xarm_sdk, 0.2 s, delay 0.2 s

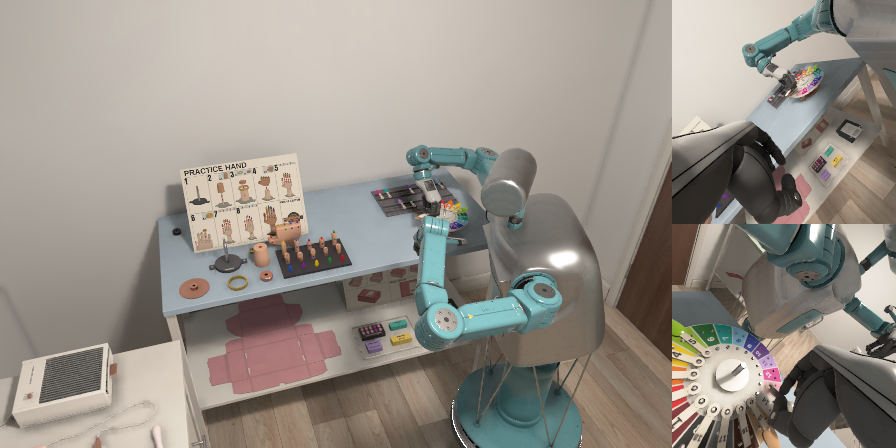R 341 -362 83, 5 3 -100, -41 91 1, 0, tips 18 35 107, 19 53 108, 7 43 69. L 401 -2 165, 1 0 -100, -20 98 -1, 8, tips 18 -31 106, 18 -63 108, 7 -44 74. Base. Camera 578 1288 1221, 5 -81 -58, -100 -5 -2
right.set_servo_cartesian([340.6, -362.3, 82.9, 179.6, 3.1, -155.8])
right.set_gripper_position(0)
right.move_thumb(18.0, 34.6, 106.6)
right.move_index(18.8, 53.2, 108.5)
right.move_middle(6.6, 43.5, 68.6)
left.set_servo_cartesian([400.8, -1.8, 165.4, -179.7, 0.4, -168.6])
left.set_gripper_position(70)
left.move_thumb(17.5, -30.8, 106.2)
left.move_index(17.9, -63.4, 108.3)
left.move_middle(6.6, -43.9, 74.0)
base.move(0.0, 0.0, 0.0)

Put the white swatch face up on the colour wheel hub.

right.set_servo_cartesian([340.6, -362.8, 65.7, 179.8, 3.0, -154.3])
right.set_gripper_position(1)
right.move_thumb(17.0, 37.6, 105.6)
right.move_index(19.0, 50.7, 107.2)
right.move_middle(6.5, 43.5, 69.2)
left.set_servo_cartesian([400.9, -1.8, 165.3, -179.6, 0.4, -168.7])
left.set_gripper_position(67)
left.move_thumb(17.6, -30.2, 106.6)
left.move_index(17.8, -62.9, 108.2)
left.move_middle(6.6, -43.7, 73.8)
